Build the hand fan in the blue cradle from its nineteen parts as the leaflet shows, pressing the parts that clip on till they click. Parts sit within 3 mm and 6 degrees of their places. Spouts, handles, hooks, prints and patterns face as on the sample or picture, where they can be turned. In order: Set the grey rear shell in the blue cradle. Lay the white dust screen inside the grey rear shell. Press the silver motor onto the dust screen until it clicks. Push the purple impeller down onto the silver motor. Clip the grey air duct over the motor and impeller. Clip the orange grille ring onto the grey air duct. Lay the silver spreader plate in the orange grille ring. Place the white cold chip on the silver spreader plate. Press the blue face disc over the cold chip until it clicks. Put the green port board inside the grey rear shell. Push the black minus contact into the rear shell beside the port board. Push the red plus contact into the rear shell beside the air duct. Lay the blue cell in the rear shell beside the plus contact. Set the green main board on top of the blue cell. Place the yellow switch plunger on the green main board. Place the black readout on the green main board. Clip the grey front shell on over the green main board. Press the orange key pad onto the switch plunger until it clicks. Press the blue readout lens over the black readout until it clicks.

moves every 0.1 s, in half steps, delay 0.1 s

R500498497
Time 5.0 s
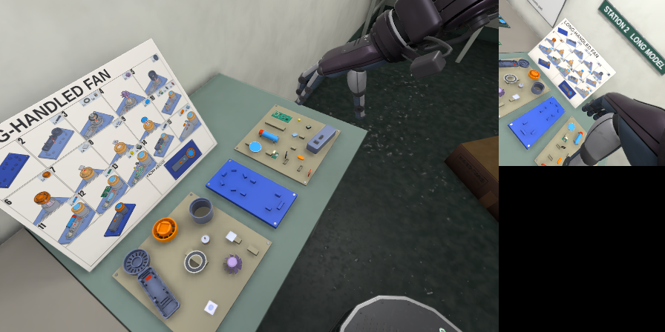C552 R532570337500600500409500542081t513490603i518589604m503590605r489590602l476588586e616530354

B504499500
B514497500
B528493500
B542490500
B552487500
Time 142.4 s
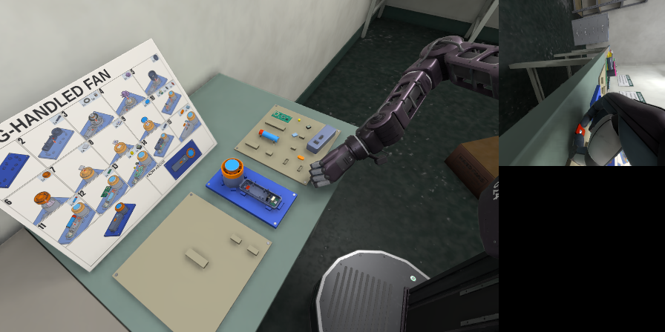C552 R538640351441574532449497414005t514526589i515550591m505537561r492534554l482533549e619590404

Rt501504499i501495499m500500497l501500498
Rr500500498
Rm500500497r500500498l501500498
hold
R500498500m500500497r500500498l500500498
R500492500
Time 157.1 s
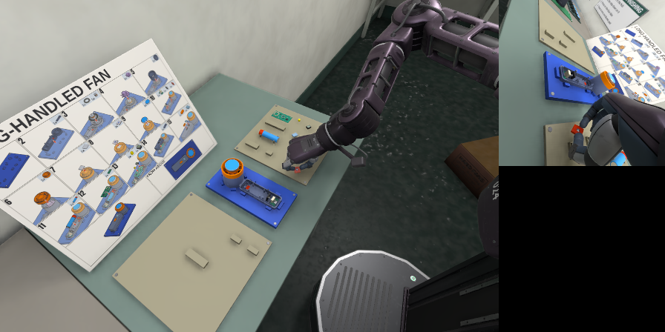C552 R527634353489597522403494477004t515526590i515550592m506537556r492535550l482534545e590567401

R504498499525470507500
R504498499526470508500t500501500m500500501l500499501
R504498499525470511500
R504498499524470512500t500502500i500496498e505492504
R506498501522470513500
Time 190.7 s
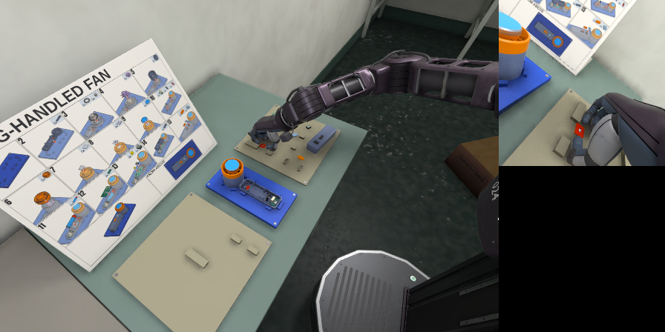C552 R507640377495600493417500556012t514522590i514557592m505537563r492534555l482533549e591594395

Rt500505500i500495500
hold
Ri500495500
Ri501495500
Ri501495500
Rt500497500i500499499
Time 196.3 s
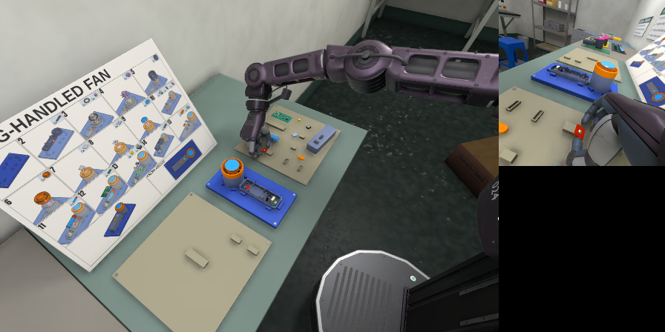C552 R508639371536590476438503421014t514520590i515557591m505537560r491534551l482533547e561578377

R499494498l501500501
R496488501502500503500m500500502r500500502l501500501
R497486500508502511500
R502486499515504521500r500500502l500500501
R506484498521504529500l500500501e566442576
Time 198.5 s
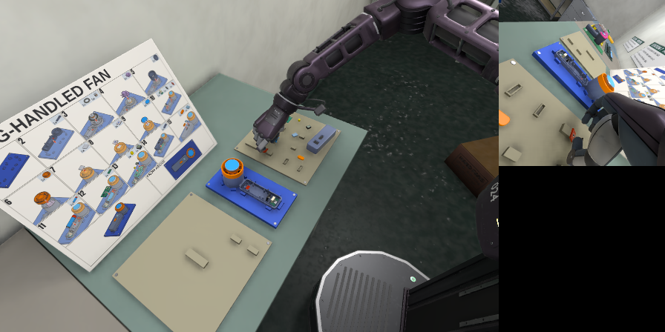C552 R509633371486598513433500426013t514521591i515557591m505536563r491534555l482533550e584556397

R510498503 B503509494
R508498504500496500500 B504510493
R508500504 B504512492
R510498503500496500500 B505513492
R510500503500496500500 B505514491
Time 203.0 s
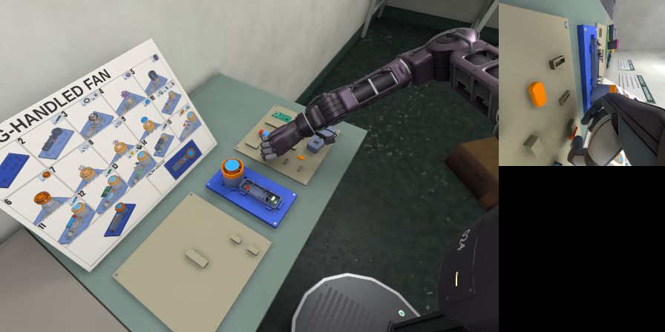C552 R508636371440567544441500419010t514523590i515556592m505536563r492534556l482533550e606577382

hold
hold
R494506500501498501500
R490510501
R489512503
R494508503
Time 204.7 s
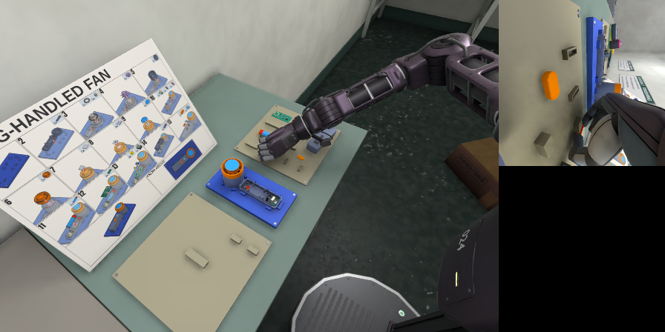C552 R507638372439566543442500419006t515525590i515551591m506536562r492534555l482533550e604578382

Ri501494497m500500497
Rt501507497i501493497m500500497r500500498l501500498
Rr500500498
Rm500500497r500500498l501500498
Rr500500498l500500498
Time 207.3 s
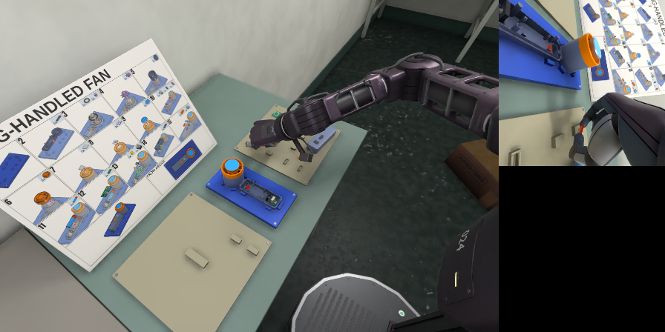C552 R505633372502589545400500504005t515527590i515550591m506538553r492535547l482535543e589588378

R497496500487540501500e472492497
R497496500489540503500e472480500
R497498500489540503500e469474500
R497498500490540504500e472472500
R497498500489540506500e472468500
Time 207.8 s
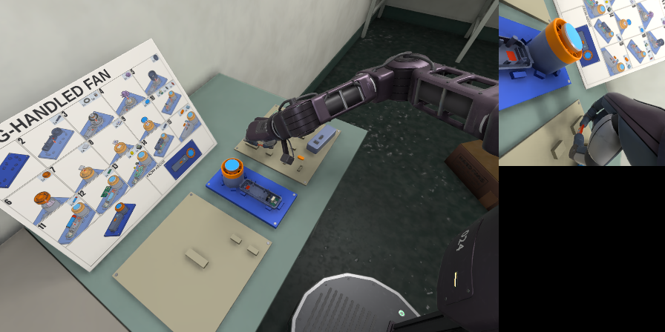C552 R505633372513594532407500538005t515527590i515550591m506538553r492535547l482535543e581583378

R499498499489540506500e469456500
R497496500490540507500e465448499
R497496500490540507500e466444497
R497496500492540509500e466446495
R497496500492540509500e470452493
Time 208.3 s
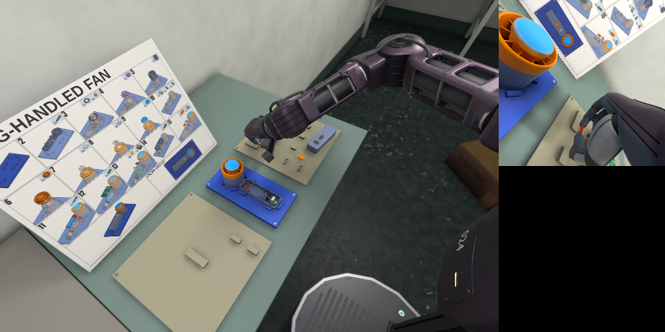C552 R504633372516597518426500567005t515527590i515550591m506538553r492535547l482535543e573571377

R497498500492540509500e470462490
R497498500493542510500e472466489
R497498500494542509500e470468487
R497498500496540510500
R499498499496540510500
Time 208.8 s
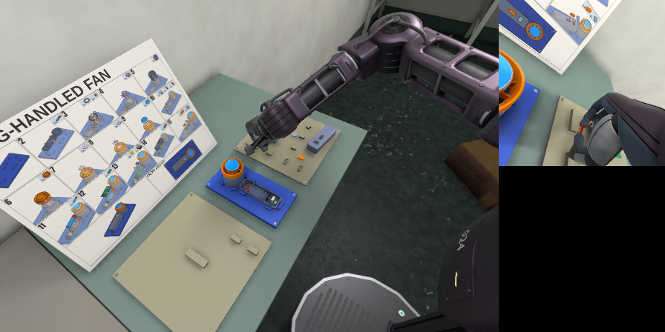C552 R503633372513599507453500588005t515527590i515550591m506538553r492535547l482535543e566563374

R499500499496540510500e472470483
R499498499497540511500e469466480
R497498497497540511500e473474482
R497498497499540513500e479480485
R499498499500540511500e477484483
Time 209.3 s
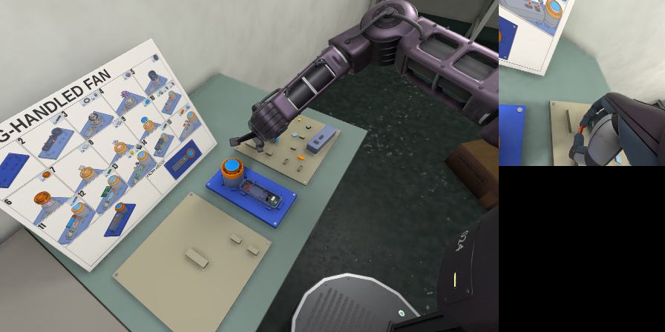C552 R503633372505600501486500599005t515527590i515550591m506538553r492535547l482535543e560557370

R499500499500540511500e476486482
R500500497500540511500e474486480
R499498496500540511500e473486479
R500498497503540511500e476486479
R497500497504540510500e474492477
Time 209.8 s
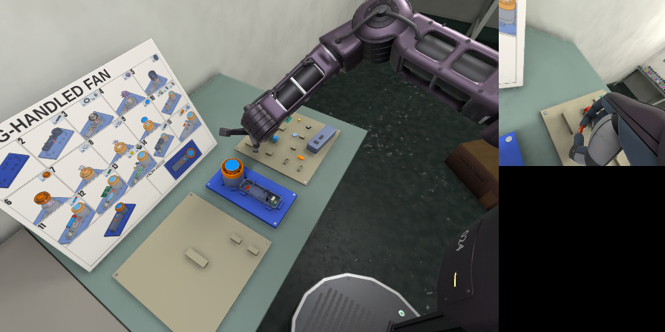C552 R502633372495600501520500598005t515527590i515550591m506538553r492535547l482535543e554553366

R497500497504540510500e473494476
R497498497504540510500e477492477
R500498497504532510500
R499498496504524507500e484496485
R500500497503514503500
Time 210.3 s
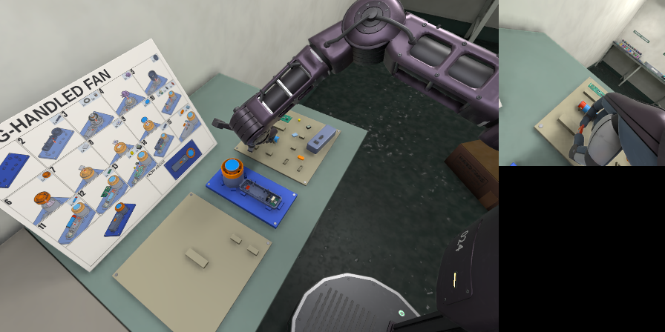C552 R501633372487599507550500587005t515527590i515550591m506538553r492535547l482535543e549552361

hold
hold
hold
B496500500
B484500500
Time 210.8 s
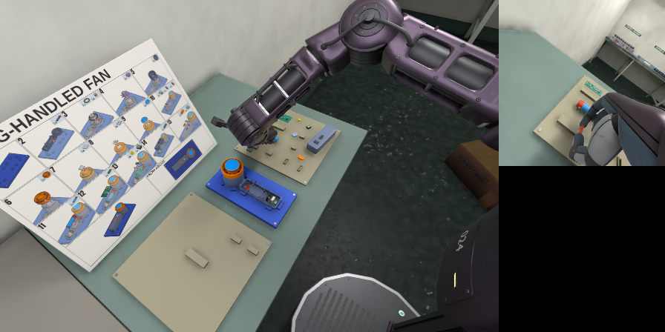C552 R501633372487599508553500585005t515527590i515550591m506538553r492535547l482535543e548552360

B471499500
B465499500
B472499500
hold
hold
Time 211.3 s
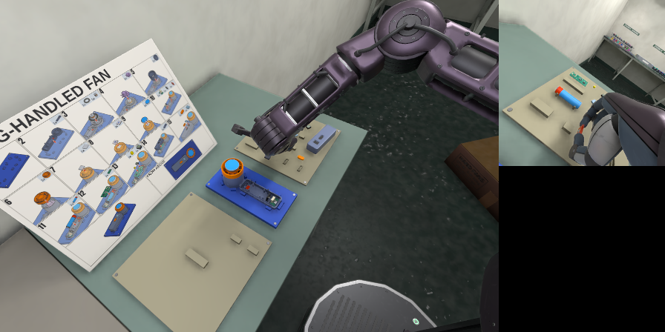C552 R514632365486599509553500585005t515527590i515550591m506538553r492535547l482535543e559552353

hold
hold
hold
hold
hold
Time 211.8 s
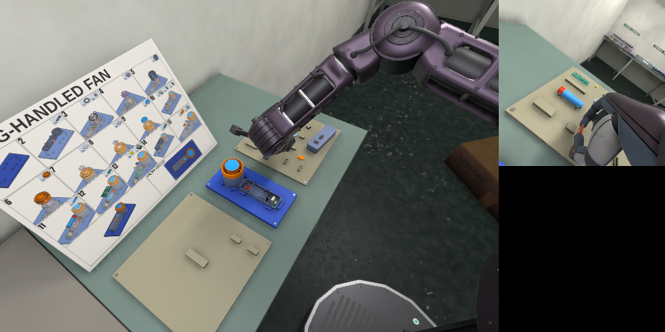C552 R512633365487599508553500585005t515527590i515550591m506538553r492535547l482535543e559552353

hold
R489490480501502501500e487490485
R477478458501504504500e473480468
R459472431504506507500e457474444
R447476417506506508500e449480430
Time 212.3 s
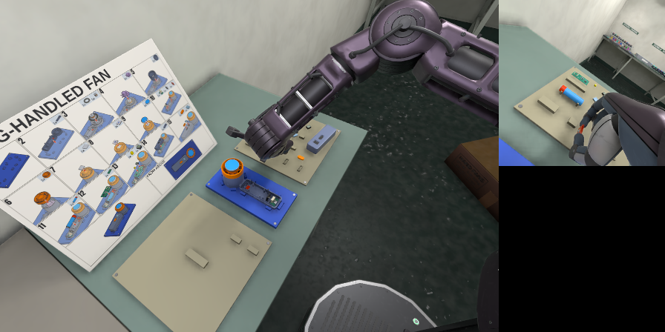C552 R507630359485598510555500584005t515527590i515550591m506538553r492535547l482535543e554549348

R442488411506506508500e444494420
R444496417506506508500e449506421
R456506437504506507500e462514437
R467512459e473518453
R482518482e486524480
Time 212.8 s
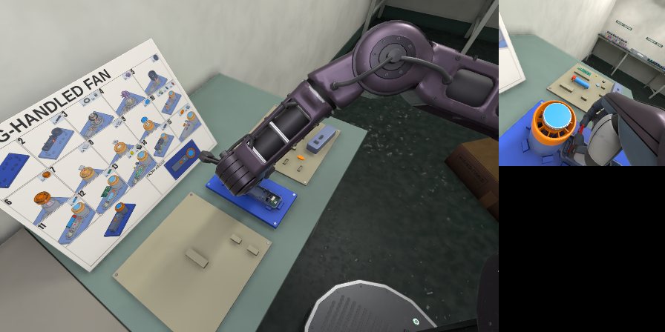C552 R495630342480597515559500581005t515527590i515550591m506538553r492535547l482535543e543550331

R491520494e494522494
R499512501
hold
hold
hold
hold
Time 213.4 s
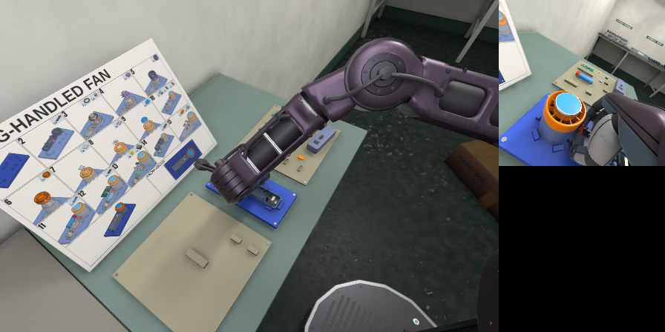C552 R494633342480597514559500581005t515527590i515550591m506538553r492535547l482535543e542553330

hold
hold
hold
R503500500
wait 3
R501502496506500500500
R501504496510500499500e489504477
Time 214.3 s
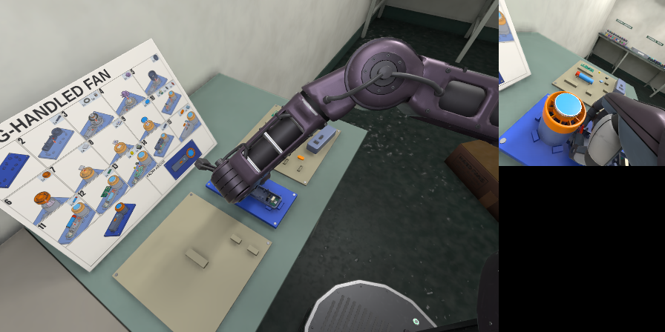C552 R494633342480597515559500581005t515527590i515550591m506538553r492535547l482535543e542553330

R501508496510500499500
R500506497506500497500
R501504499499500493500e497504492
R500500497493500490500e494502489
R500500497491500489500
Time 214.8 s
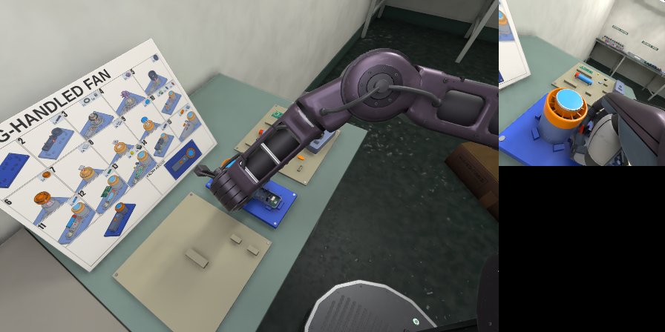C552 R494634342483597518559495581005t515527590i515550591m506538553r492535547l482535543e541554326

R500500497493502490500e494504486
R501500499493502496500
R501500499493500504500
R503502500494500509500e511492523
R503502500496500510500
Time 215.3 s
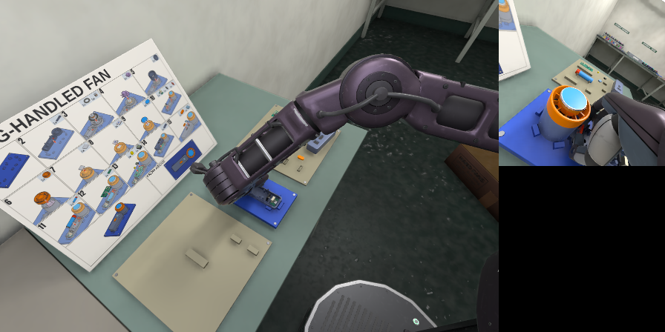C552 R494635341486598512559498581005t515527590i515550591m506538553r492535547l482535543e541554326

hold
hold
hold
Rt501504499i501496499
Rt500499500i500499500
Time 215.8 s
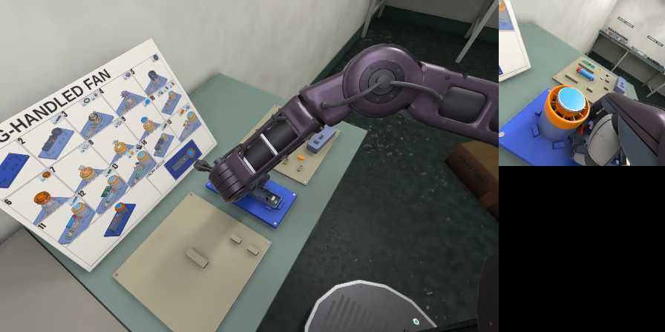C552 R494635342483598511559502581005t515527590i515550591m506538553r492535547l482535543e542553328

Rt500498500i500502500
Rt499496500i499504499
Rt500497500
Ri500502500
R500494497e503504508
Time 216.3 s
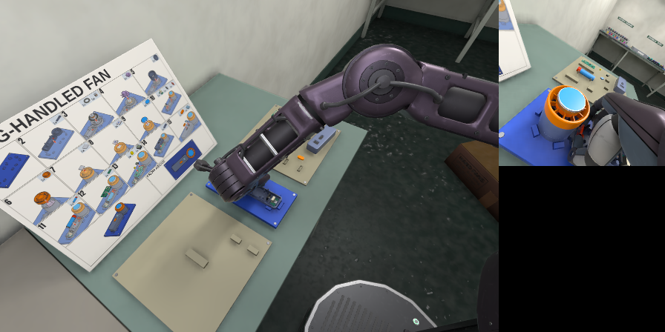C552 R494635342483598511559502581010t514523590i515554591m506538553r492535547l482535543e542553328

R499486499e506500511
R504474499t500501500i500501500m500499503r500500501l500499502e510486516
R514460497m500500505r500499503
R520460497500494500500m500500505l500498505
R517476497497482497500m500500505r500499505l500500503e518472524
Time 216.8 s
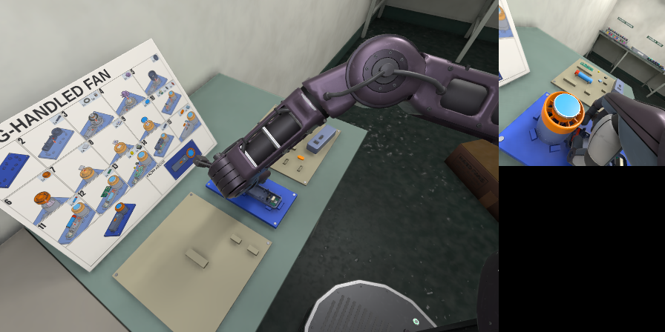C552 R496630342483598511559502581010t515523590i515555591m506537556r492534549l482534544e544548332

R513490499497470494500t500505500i500496500m500499505r500500506l501499505e520482528
R511496500497462494500
R513496501499460493500i500496500
R513496501497458492500
R513496501497458492500t500501500
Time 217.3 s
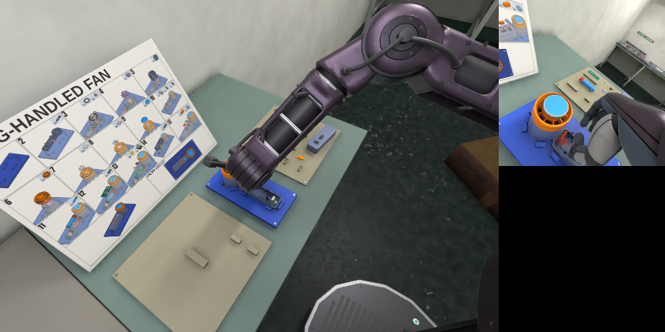C552 R499627342485599504534501594003t515528590i515551591m506536562r492534556l482533550e548544338

R513496501499460493500t500498500i500498500
R513496501500460492500t500502498i501495498m500500499r500500498l500500498
R513498501500460492500t500501500i500499500m500500501r499500500l500501500e520490523
R513498501500458492500t501505498i501497498m500500499r500500499l500500499e524500532
R513498501501460493500t500500501i500502501m500501501r500500501l500500501e528508539
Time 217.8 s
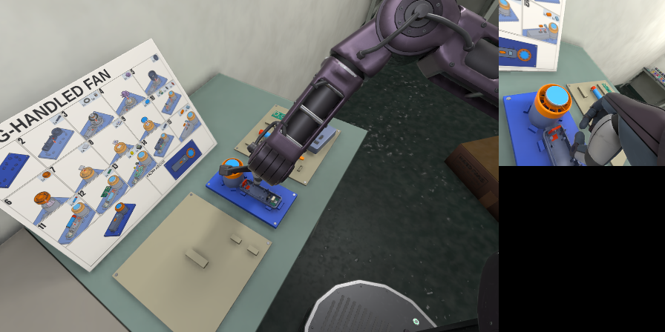C552 R502627342492600499500501600000t515529589i516548591m506536562r492534555l482533549e554541344

R514496500501460493500e528510539
R514498500501460493500e526498528
R513496499503458494500
R511498500504460493500
R510496499504460493500e523498523
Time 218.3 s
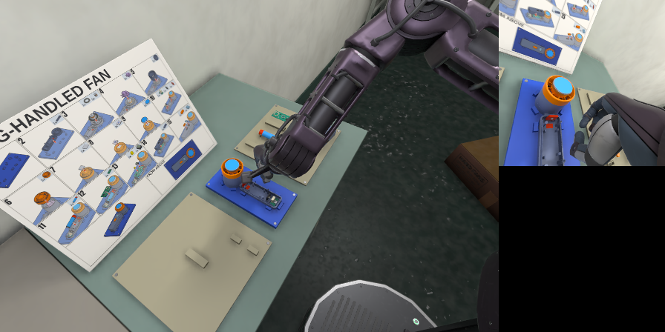C552 R505626343498600499465500594001t515529590i516549591m506537562r492534556l482533550e560540350

R510498499504460493500e527508530
R510498496503458494500e531514534
R508500494506458494500e530518532
R506498494506460494500e528520531
R503498494506460494500e527522530
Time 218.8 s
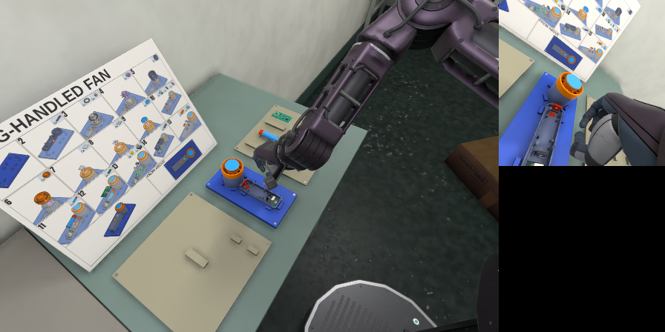C552 R508626343504600503435500576001t515529590i516549591m506537562r492534556l482533550e566544358

R501500496506460494500e527520527
R501500496507458496500e528520525
R501500496507458496500e526524523
R501498496507460496500e524524521
R500500494507460496500
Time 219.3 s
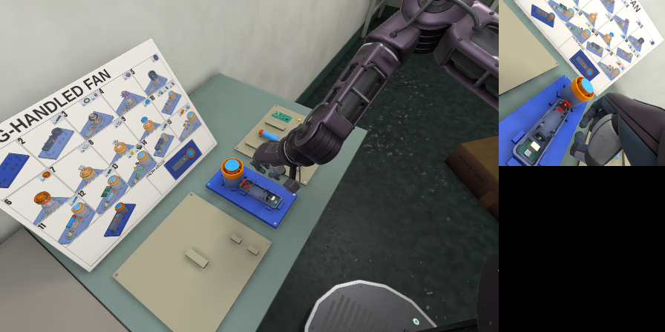C552 R508626342506599511413500549001t515529590i516549591m506537562r492534556l482533550e573549364

R500500494508460497500
R500500494507460499500
R501498496507460499500e523512514
R503500494507460499500
R503500494508458500500
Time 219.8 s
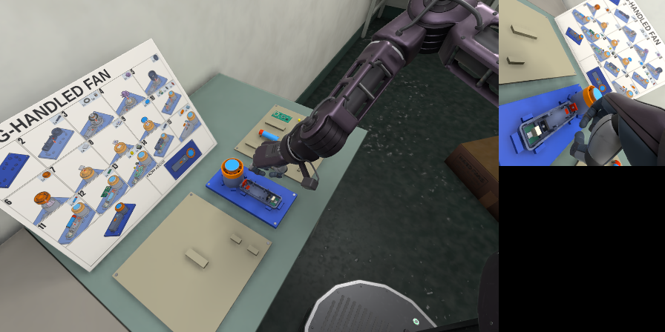C552 R508626342503598519401500517001t515529590i516549591m506537562r492534556l482533550e578551367

R500500494508458500500
R500498494508460500500e518504510
R500500494508460500500
R501500496508460503500
R501500496508458503500e516504507
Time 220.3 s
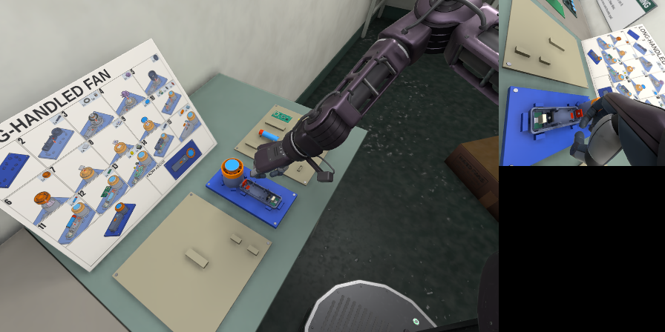C552 R508626341495597526402500482001t515529590i516549591m506537562r492534556l482533550e581550369

R500500494508460503500e518510510
R500500494508460503500
R501500496507460504500e514500506
R501500496507460504500e514500506
R500500494506462503500e510502504
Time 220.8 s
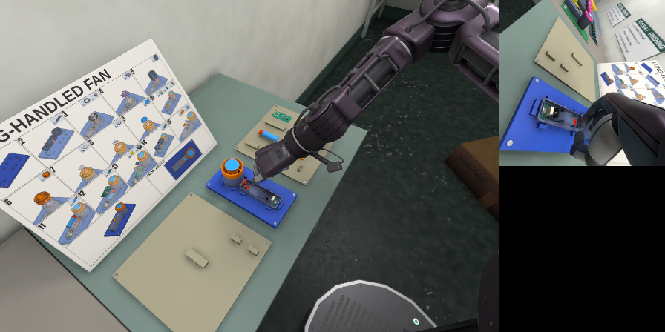C552 R508626341483594528414500449001t515529590i516549591m506537562r492534556l482533550e585551370

R500500497506468503500e504500501
R500498497504474504500e504500501
R500498497503482503500
R500500497501490501500e500500500
hold
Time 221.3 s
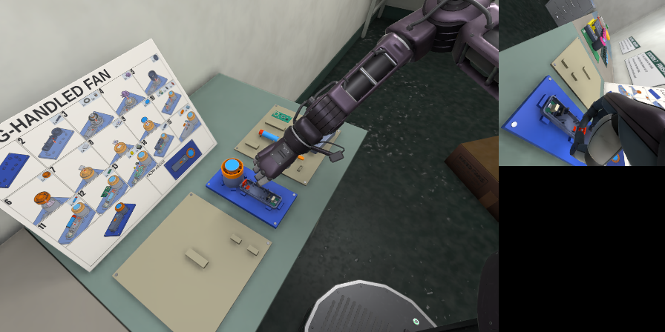C552 R507626340474593527428500431001t515529590i516549591m506537562r492534556l482533550e585551370

hold
R500498497
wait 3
R500498494
hold
hold
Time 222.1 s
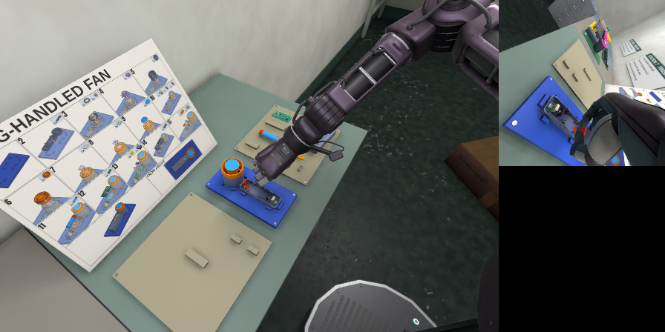C552 R507626340474593527428500431001t515529590i516549591m506537562r492534556l482533550e586551370

R501500499
hold
B500499501
B501492505
B501479513
B502464523
B503452531
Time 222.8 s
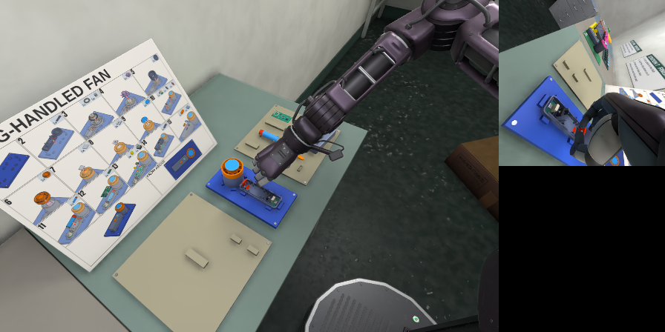C552 R507626341473593527430500429001t515529590i516549591m506537562r492534556l482533550e586551376

B504446535
B504446534
B504451531
B503460526
B502474517
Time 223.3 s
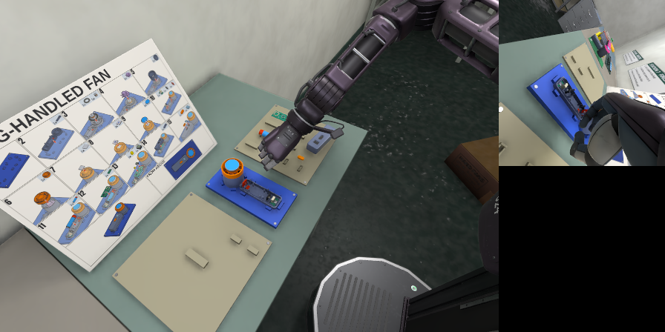C552 R511626354470593523438500421001t515529590i516549591m506537562r492534556l482533550e584551396

hold
hold
hold
hold
hold
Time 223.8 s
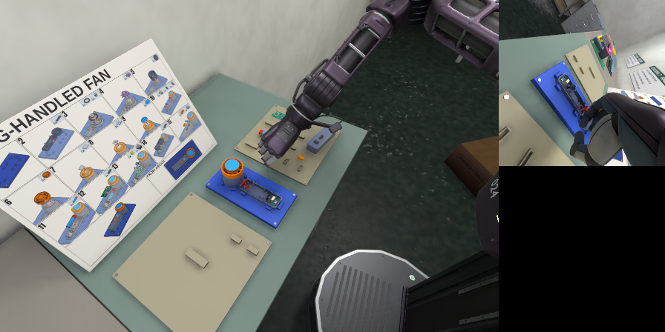C552 R511626355470593523440500420001t515529590i516549591m506537562r492534556l482533550e583551398

hold
hold
hold
R499496496502500503500
R498496494506500508500
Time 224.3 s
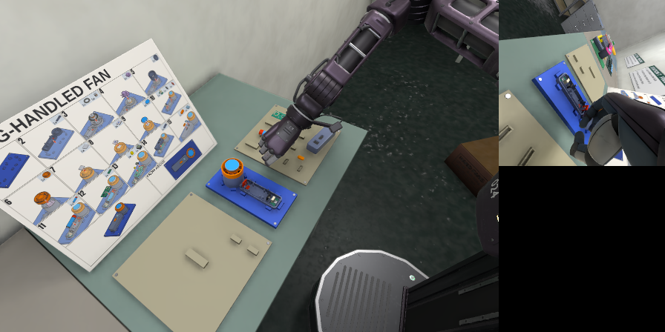C552 R511626355470593522440500420001t515529590i516549591m506537562r492534556l482533550e584552398

R485498483513500515500t500503499i500498499m500500499r500500499l500500499
R466504468519500523500t500500501i499500500m499500500r500499500l501500500
R445508451520500527500t500503499i500498499r500500499l500500499
R432512441520500527500t501505498i501495498m500500497r500500498l500500498
R435514446520500527500t501507496i501494497l500500498
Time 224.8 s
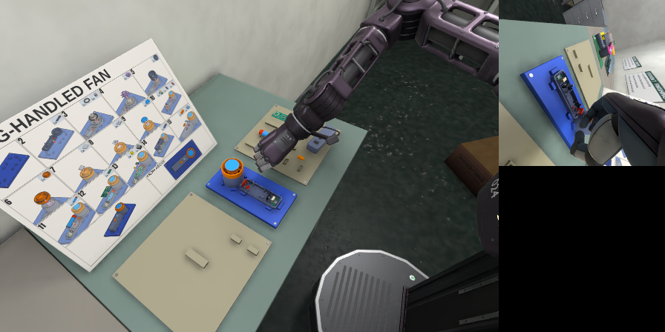C552 R503627349456583533440500420000t515531590i515548591m505537562r492534555l482533549e577564395

R449514453520500527500t500498501i500501501m500500501r500500501l500500501
R470512472517500523500t499496502m500500502
R485508486512500516500i499503502
Rm500500501
hold
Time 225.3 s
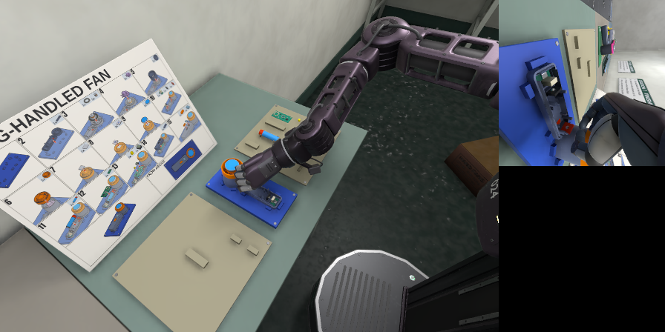C552 R493629342442569544440500420000t515531590i515548591m505537561r492534555l482533550e572574390

R500500497501500502500
Rt500505500i501495500
hold
hold
Rt500500499i500499500
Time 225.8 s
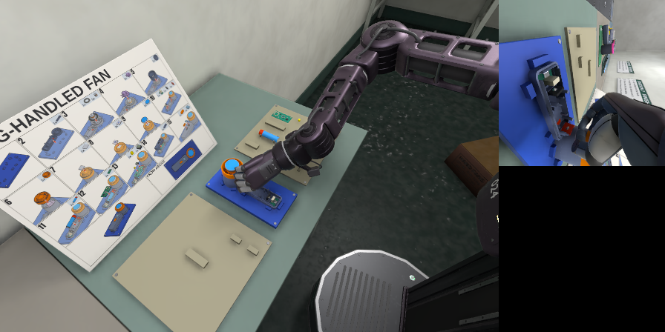C552 R493629342442568544440500420000t514534591i516544592m505537562r492534555l482533550e572575389

Rt500502498i500497498m500500499r500500499l500500499
Rm500500497r500500498l500500498
Rt501506498i501494497r500500497
Rt501502499i501498499m500500497l501500498
Rm500500497r500500498l501501498
Ri500498499r500501498
R502504499t500502499m500500499l500501499
R500510500
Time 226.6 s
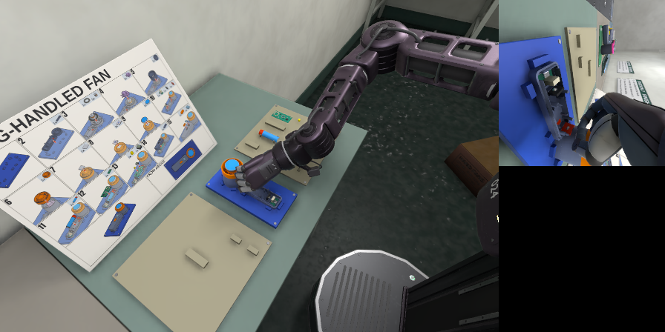C552 R493630342442568544440500420000t515534590i516543592m505537557r492535551l482534546e572575389

R501516502
R498516501
R498518504
R498522504
R498522504
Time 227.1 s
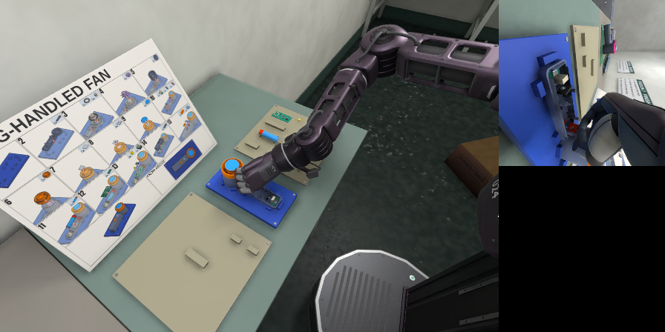C552 R492632343441568544440500420000t514534590i516543590m505537557r492535551l482534546e572577389

Rt501506498i501495498
Rt502509496i502492497m500500499r499500499l500500499
Rt502510495i502491496m500500498r499500498l500500498
hold
Rm500500498r500501498l500501498
Rm500501498
Rr500501498
hold
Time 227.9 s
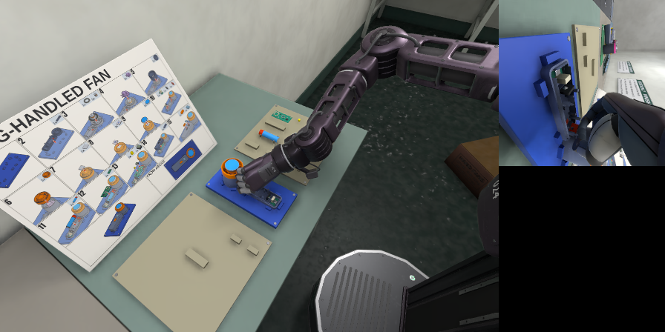C552 R492633343441568544440499420000t514535589i516543590m505538553r491536547l482535543e572578389

Rm500500499
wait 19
R500510500e496496498
R502504499
R500498497t501506497i501495498m500500502r500500501l500500501
R502488496499500498500t501500499i500501500m500499503r500499503l500499502
